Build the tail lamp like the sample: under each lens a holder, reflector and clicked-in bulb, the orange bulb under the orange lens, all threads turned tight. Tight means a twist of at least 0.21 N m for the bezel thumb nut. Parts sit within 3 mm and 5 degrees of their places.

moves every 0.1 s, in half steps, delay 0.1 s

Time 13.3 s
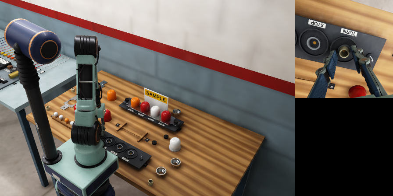C535 R434775558500600500401500511037e442627521

R548432524500508500500
R570434534500510500500
R581438541499510498500
R582444542499510498500
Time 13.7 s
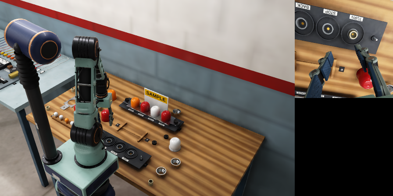C535 R445760564500600500401500517063e444623509

R584448544500510500500
R587452544500510500500
R589456544500510497500
R589460544500510497500
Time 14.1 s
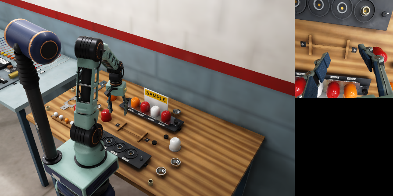C535 R464749574499600500403499524073e448623508

R589462544500510500500
R592462547500510500500
R592464547502510499500
R592468547502510499500
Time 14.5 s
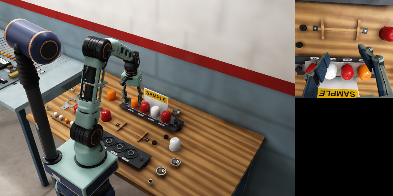C535 R484740583499600500405499531072e455625513

R593472546500510497500
R593476546500510497500
R595478547502510499500
R596484549502510499500
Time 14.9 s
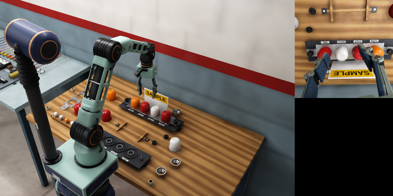C535 R505734594500600500408500539073e463631521

R596490549500510500500
R595496550502510499500
R597504550502510499500
R596518549502510499500
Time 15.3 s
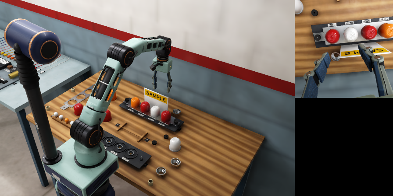C535 R526732604499600499411500546073e475643532

R592536547502510499500
R577554539502510499500
R562574531503510497500
R542592524503508497500
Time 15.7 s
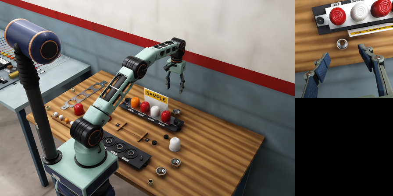C535 R544741613499600499415500552072e489665544

R522602513502506499500
R508604506502504499500
R503598503
R501584502
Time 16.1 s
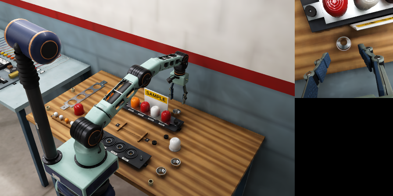C535 R548766615499600500417500556073e494681549

R500568500
R500546500
R500520500
hold
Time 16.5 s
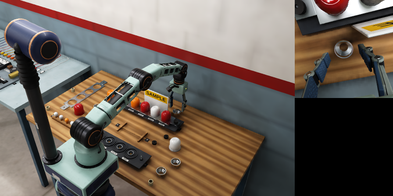C535 R548777615500600500417500556073e495685550

hold
hold
R500514500
R500526500
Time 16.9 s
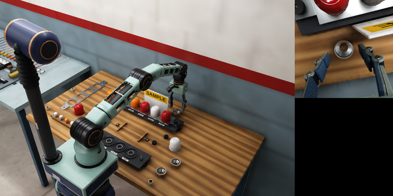C535 R548778615500600500417500556072e495685550

R500530500
R500524500
R500514500
hold
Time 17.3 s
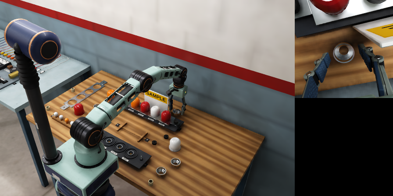C535 R548783615500600500417500555073e495687550

hold
R500500500500500500475
hold
hold
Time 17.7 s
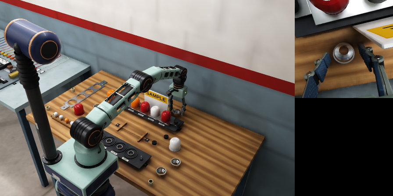C535 R548783615500600500417500555069e495688550

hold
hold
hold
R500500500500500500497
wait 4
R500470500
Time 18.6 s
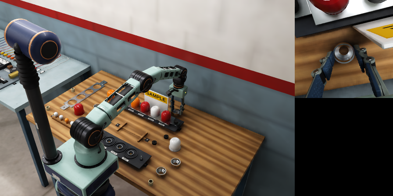C535 R548783615500600500417500555050e495688550

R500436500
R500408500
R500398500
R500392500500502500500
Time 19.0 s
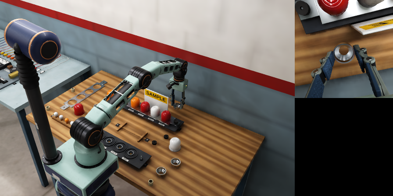C535 R548765616500600500417500556051e493679549

R496396495
R494396490497504500500
R487398482
R475406469500504500500
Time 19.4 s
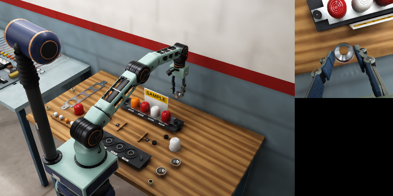C535 R547745614500600500418501557050e492673547

R465416454
R454434436500504500500
R445458426498504501500
R439480418498504501500
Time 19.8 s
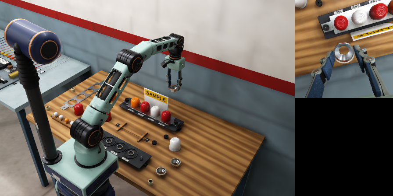C535 R539728602501600501420500560050e484652537

R437498414498504501500
R439514415498504501500
R439524418498504501500
R439534418497504503500
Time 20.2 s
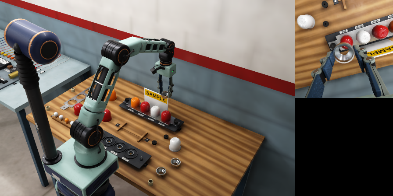C535 R525729584501600501422500562050e472634522

R441538421497504503500
R443546423498504501500
R444548424498504501500
R445550426498504501500
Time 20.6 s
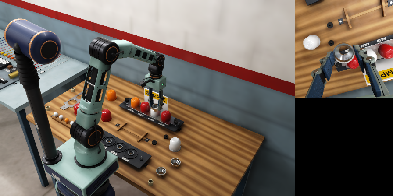C535 R512738567501600501424500565050e462626510

R446556427498504501500
R449558430498504501500
R450562432498504501500
R457558439498504501500
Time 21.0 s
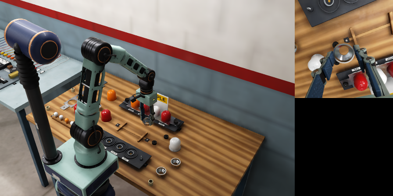C535 R501750551501600500426500567050e456623503

R462554448
R474546464500502500500
R483538478
R492520491
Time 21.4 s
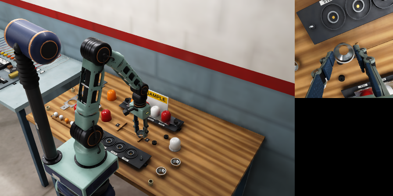C535 R494762541501600500427500568050e456622502

R497506497
hold
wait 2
B499502500
B497507500
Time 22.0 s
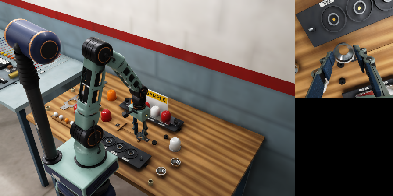C535 R493763540500600500427500568050e457623503

B496512500
B494517500
B493521500
B492525499
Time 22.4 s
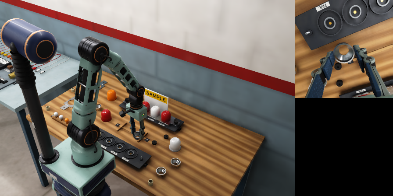C535 R488763542500600500427500568050e452623504

B491528499
B490531500
B489533500
B488535500
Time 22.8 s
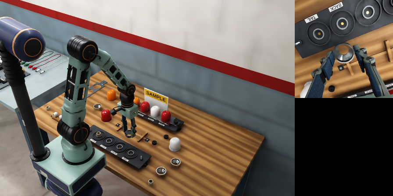C535 R474763546500600500427500568050e436623509

B488536500
B488536500
B488537499
B488535499
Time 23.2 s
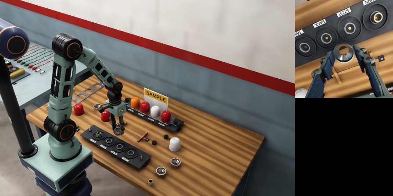C535 R460763550500600500427500568050e424623513

B489534500
B490532500
B491529500
B491525500
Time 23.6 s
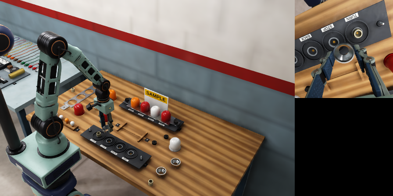C535 R443763556500600500427500569050e405623519

B492522500
B494518499
B496514500
B497509500
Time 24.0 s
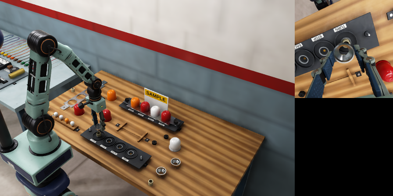C535 R434763558501600500427500569050e397623521

hold
hold
hold
hold
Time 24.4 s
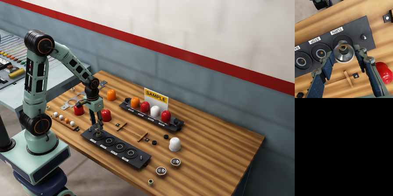C535 R433763559500600500427500569050e396623521

hold
R503510497
R504520496
R503522497
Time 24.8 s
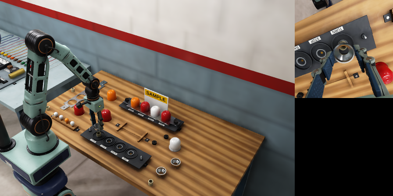C535 R433764558500600500427500569050e397623522

R501516499
R500508500
hold
R500500500
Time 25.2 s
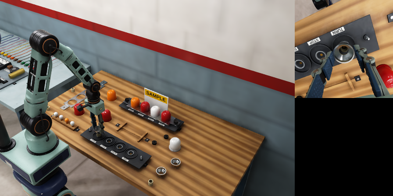C535 R433768558500600500427500569050e399624524

hold
hold
R500506500
R497510500
R497516500
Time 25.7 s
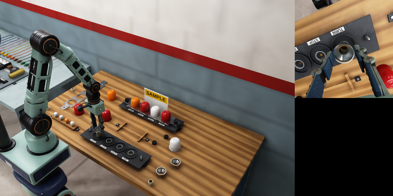C535 R433769558500600500427500569050e400625525

R499518499
R500520500
R500518500
R500516500
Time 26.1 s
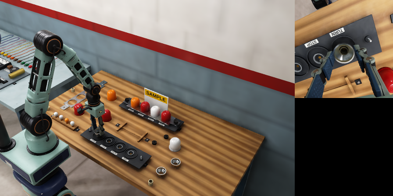C535 R433773558500600500427500569050e402626527

R500512500
hold
R500502500
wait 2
R500502500500500500513
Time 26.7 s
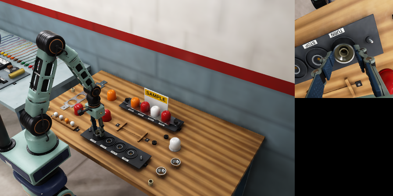C535 R433775558500600500427500569050e404627529

hold
hold
hold
hold
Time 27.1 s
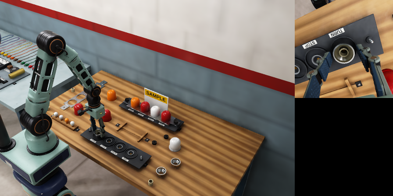C535 R433775558500600500427500569063e404627530

hold
R497488503
R491466505
R472458520500500500481
R444468542
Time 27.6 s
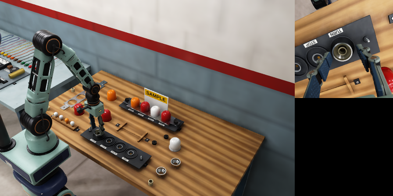C535 R432770559500600500427500569063e401625527

R424482559
R418490562
R418492562
R420494560
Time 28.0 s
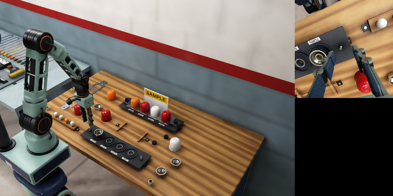C535 R415766572501600500427501569044e393624527

R418496562
R418498562
R417498563
R418500562
